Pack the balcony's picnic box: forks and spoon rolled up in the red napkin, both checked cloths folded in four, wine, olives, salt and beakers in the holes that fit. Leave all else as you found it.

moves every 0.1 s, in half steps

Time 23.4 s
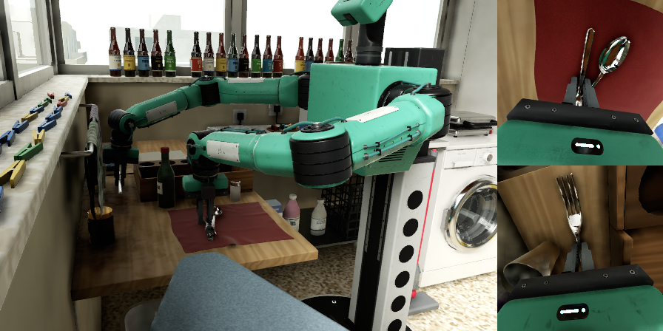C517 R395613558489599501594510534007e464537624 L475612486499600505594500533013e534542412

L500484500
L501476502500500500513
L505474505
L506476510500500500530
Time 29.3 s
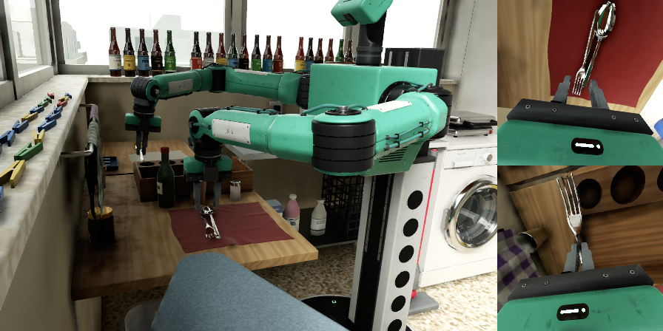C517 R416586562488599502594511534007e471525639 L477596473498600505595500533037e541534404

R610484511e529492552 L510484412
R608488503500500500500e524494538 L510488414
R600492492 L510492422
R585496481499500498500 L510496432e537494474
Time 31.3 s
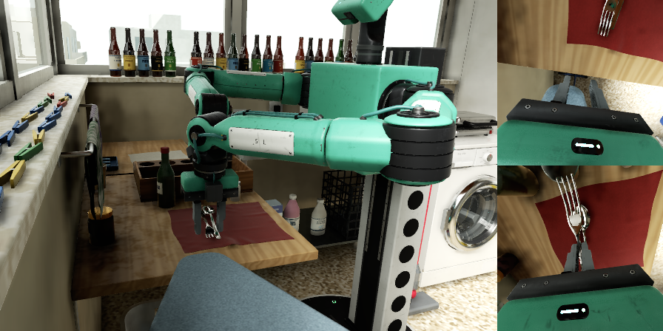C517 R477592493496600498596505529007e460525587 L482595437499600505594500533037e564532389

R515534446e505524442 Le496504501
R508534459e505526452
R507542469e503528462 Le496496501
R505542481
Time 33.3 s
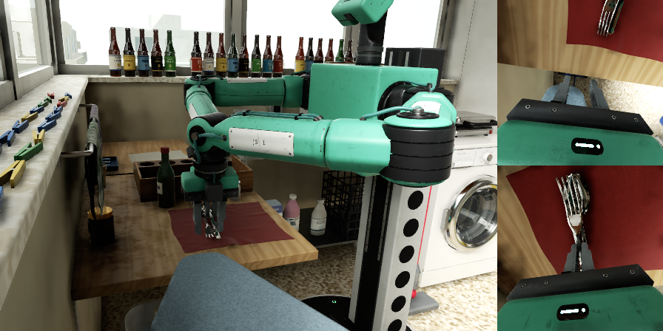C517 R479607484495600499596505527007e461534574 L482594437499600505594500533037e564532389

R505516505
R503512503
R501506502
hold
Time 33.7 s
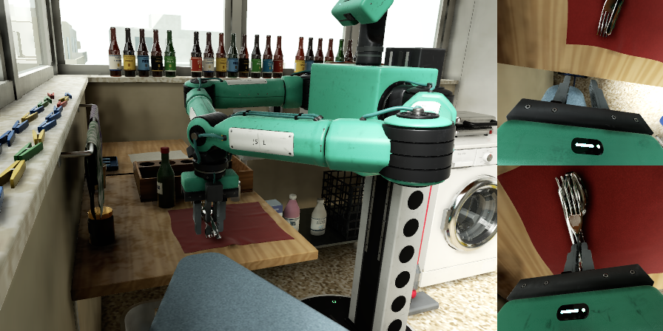C517 R480609484495600499596505526007e462536574 L482594437499600505594500533037e564532389

hold
R501500502500500500509
hold
hold
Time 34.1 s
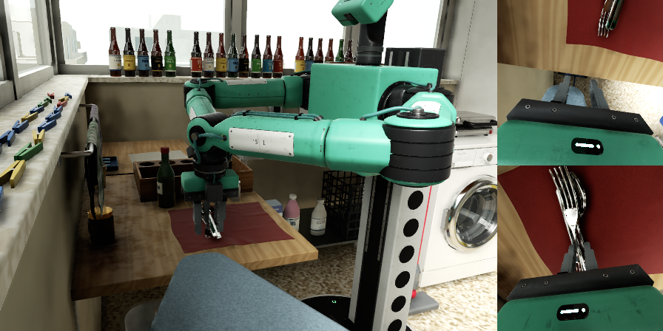C517 R480610484495600499596505526016e462536574 L482594437499600505594500533037e564532389

hold
R501496502500500500504
R501494502
R501488502500500500506
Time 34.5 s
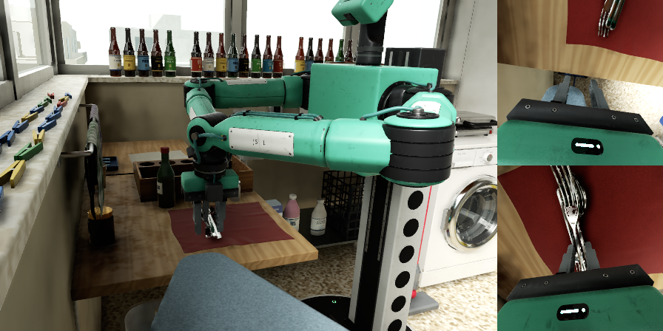C517 R480609484495600499596505526026e462535574 L482594437499600505594500533037e564532389

R501480502
R497468505500500502506
R489456510
R482458516500498498500
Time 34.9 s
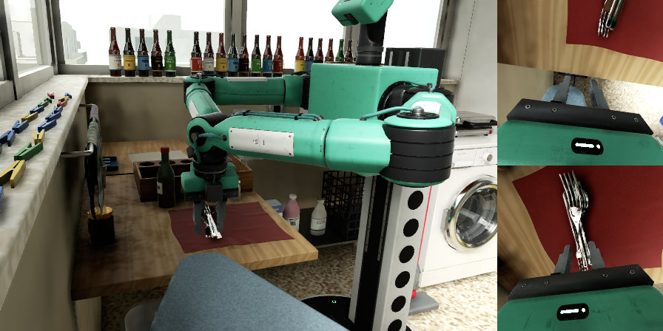C517 R478602485495600499596505526032e461532575 L482594437499600505594500533037e564532389

R476470523
R466482533501494496500 L499498504
R453484543501492494500
R442488548501492494503
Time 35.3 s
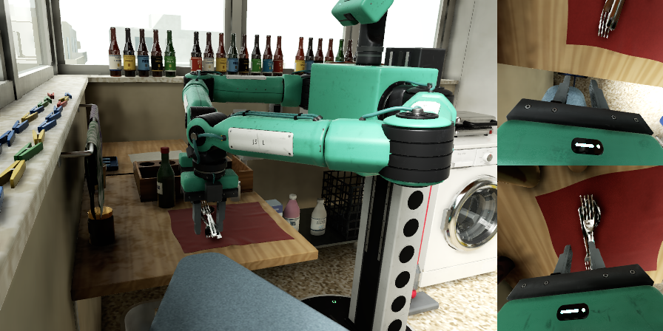C517 R470598492498600500595502530032e460530583 L482594437499600505594500533037e564532389

R438494547501494494500
R444500538
R454504528
R473504518
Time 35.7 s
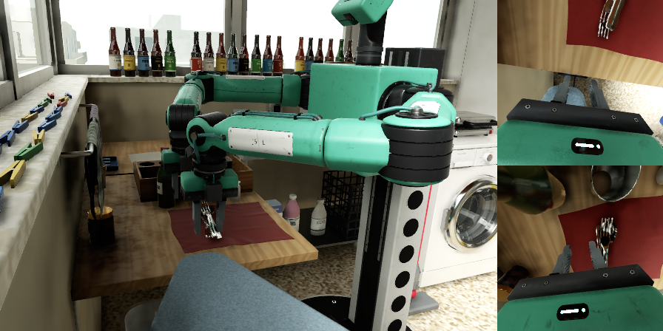C517 R459599499501600500595499532035e459531591 L482594437499600505594500533037e564532389

R488502509
hold
hold
hold
hold
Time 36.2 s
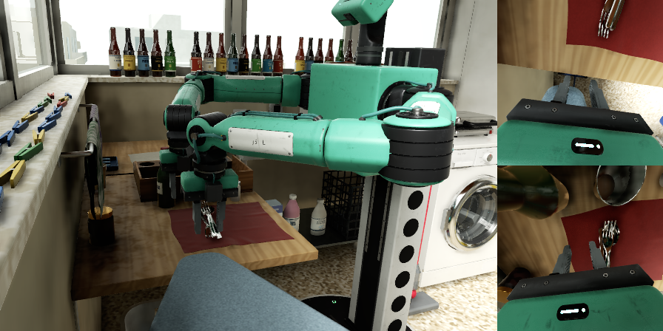C517 R458599500500600500595500532035e459531592 L482594437499600505594500533037e564532389

R498504501 L492504519500500500497
R496508501500500500497 L479512536498500500496
R491516502 L467524556494500499500
R489520502 L462530565492500498500
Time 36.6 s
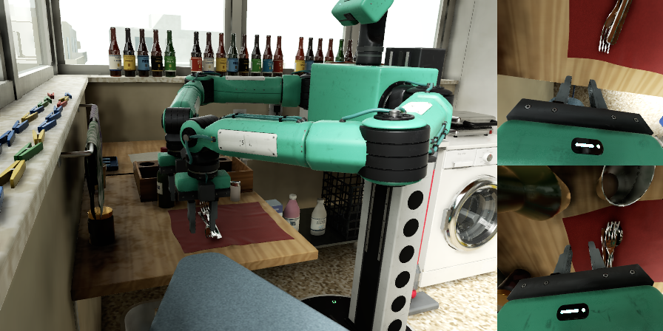C517 R457602500500600500595499532032e459532592 L477598445499600502594500533033e557534393

R489522502 L465534564
R492520500 L469534552496500499500
R496520499 L476534542e457514533
R498522500e500508492 L479532536500500500497e462514532
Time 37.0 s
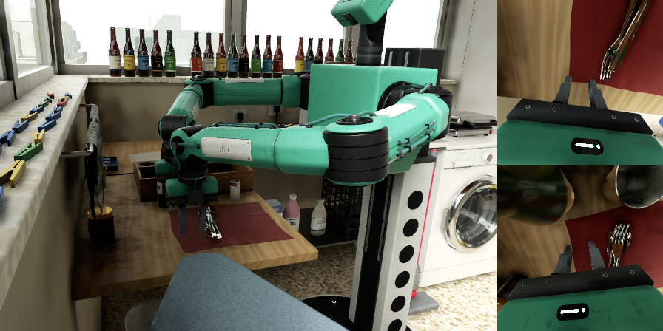C517 R455607499500600500595499532032e460535591 L470606456500600500595500533032e546537401

R498518501 L486526525
R500512500 L492518515
R502508500 L499510506
hold
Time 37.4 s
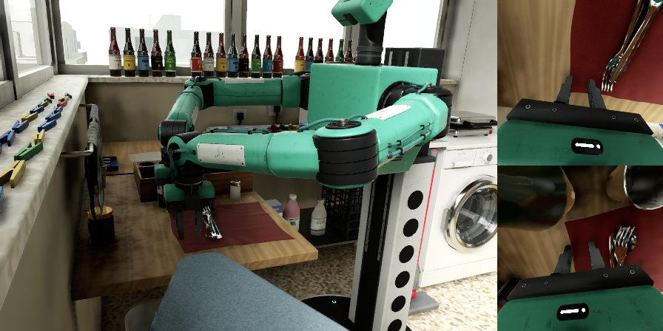C517 R455609499500600500595499532032e460535590 L469609458500600500595500533030e543539404

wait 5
R502498500
L501498502
hold
hold
R506506501 L504506501
R508514502 L506514501
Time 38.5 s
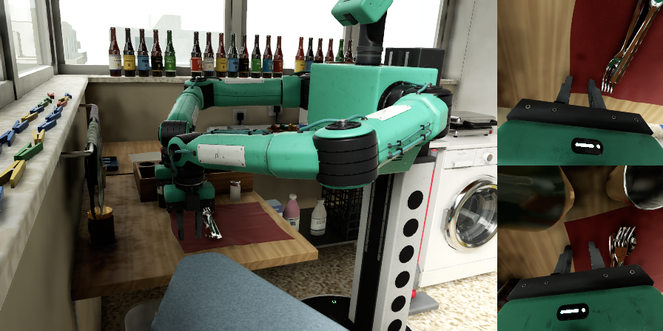C517 R455610499500600500595499532032e460536590 L469610459500600500595500533030e543539404

R505518503 L506518501
R501514502 L503514503
R502510500 L501510502
R502506500 L500506502
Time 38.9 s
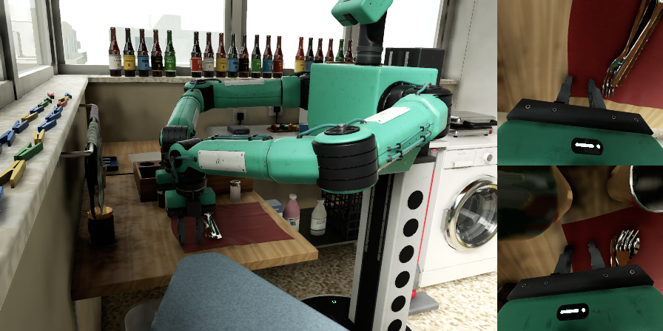C517 R455613499500600500595500532032e460538590 L469614459500600500595500533030e543541404

L502502500
hold
L502498500
hold
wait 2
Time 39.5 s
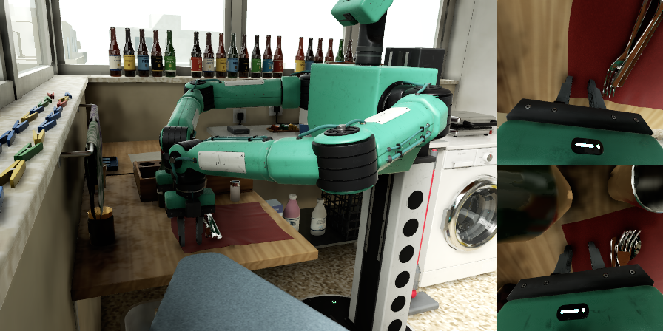C517 R455614499500600500595500532032e460538590 L469614459500600500595500533030e543542404

R502502500 L502502500
R502504500 L502504500
hold
R502504500500500500497
R502504500500500500496
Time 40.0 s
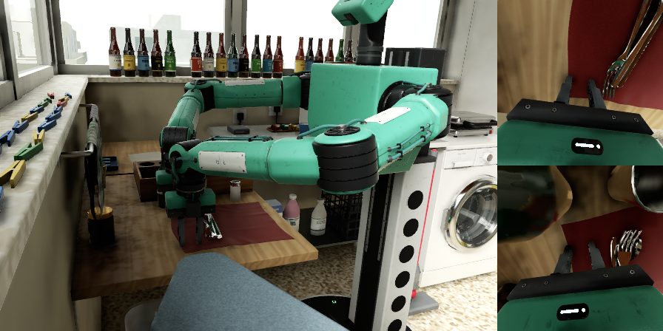C517 R455614499500600500595500532032e460538590 L469614459500600500595500533030e543542404

R502504500500500500508
hold
hold
R503502503500500500496 L504502501500500500495
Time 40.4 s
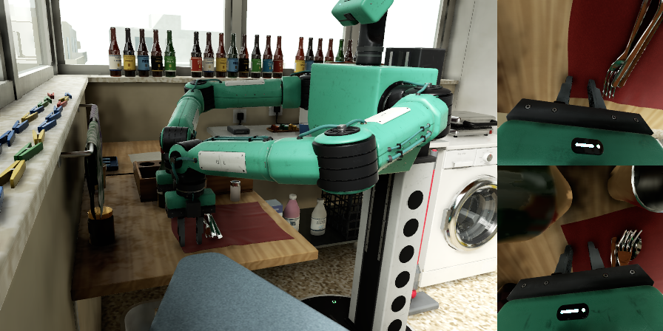C517 R455614499500600500595500532029e460538590 L469614459500600500595500533030e543542404

R505502503 L506502501
R507502504500500500495 L508502502500500500496
R509502504 L508502502
R507502504500500500495 L507502504500500500495
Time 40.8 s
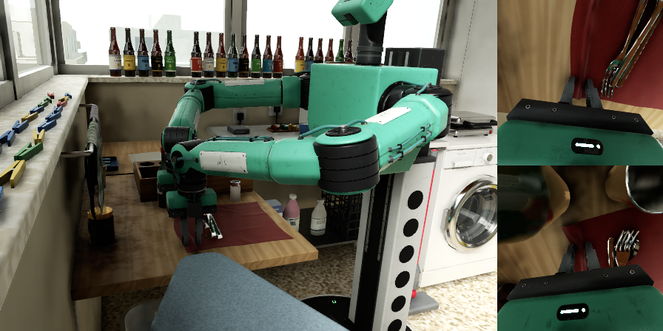C517 R456614500500600500595500532020e460538591 L470614459500600500595500533021e543542403

R507502504 L507502504
R507502504500500500496 L509502504500500498496
R507502504 L510502502
R507502504500500500497 L508502502500500500497
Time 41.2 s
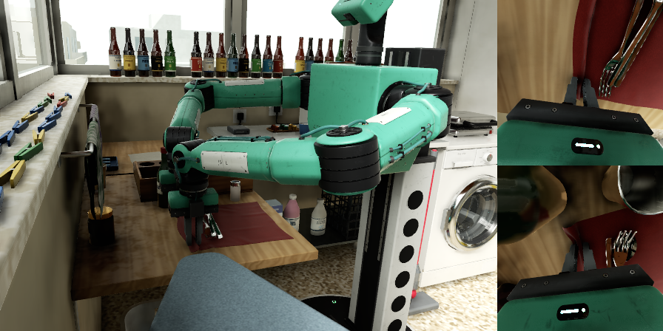C517 R457614500500600500595500532012e460538591 L471614459500600500594500533012e544542403

R507502504 L508502502
R507502504502500500497 L507502504500500500497
R505502503 L507502504
R503502503 L506502501500500500504
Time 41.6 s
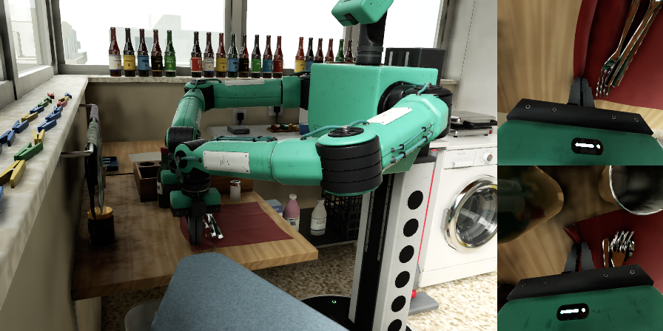C517 R458614500500600500595500532006e460538591 L472614460500600500594500533002e544542403

hold
hold
L504502501500500498497
hold
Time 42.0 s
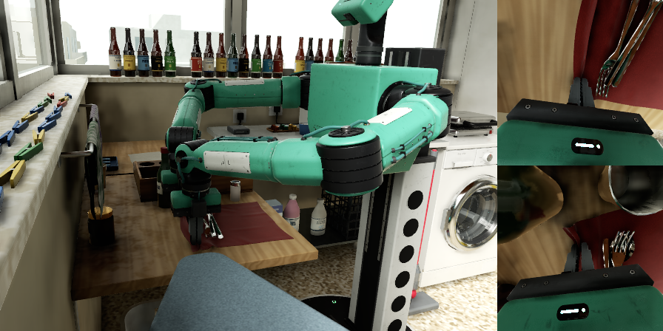C517 R458614500500600500595500532006e460538591 L472614460500600500594500533002e544542403

hold
L502502500500500500504
hold
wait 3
R503496503500500502500 L504496501497500503500
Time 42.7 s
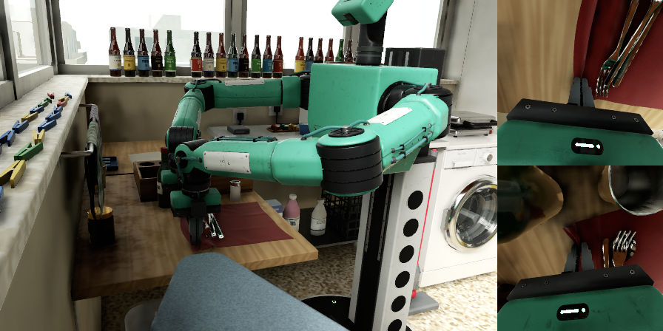C517 R459614500500600500595500532006e460538591 L472614460500600500594500533002e544542403

R505488503497500505500 L503488503496500507500
R507478504495500511500 L505480503495500511500
R509472504494500515500 L509474504494500515500
R514470503494498519500 L513474505494500519500e516480485
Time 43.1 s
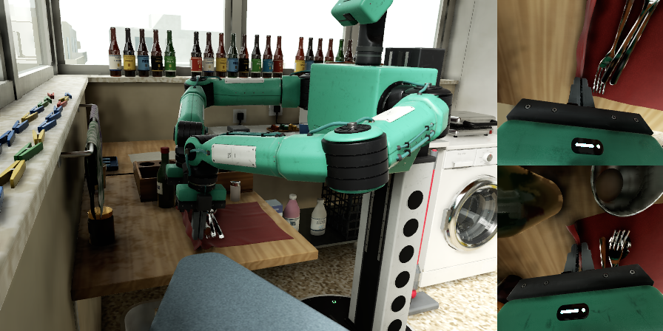C517 R460610501491600497594509532006e460535593 L473610460491599497594510532002e546540401

R517474506493500521500 L515476506493500521500
R519478506493500521500 L519480506493500521500
R519482506493500521500 L521482507493500521500
R523486507493500521500 L523486507494500519500
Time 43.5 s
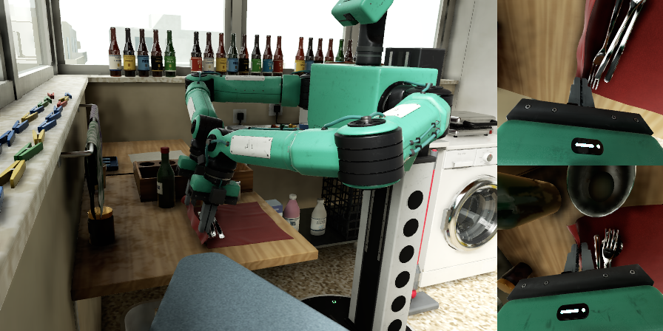C517 R464605502476597492591525532006e459532596 L477606462476597492591526532002e550537397

R524490510493500521500 L525490508494500519500
R524492510493500521500 L526492510494500519500
R525494508494500519500 L526496510494500519500
R525496508496500518500 L526498510494500519500
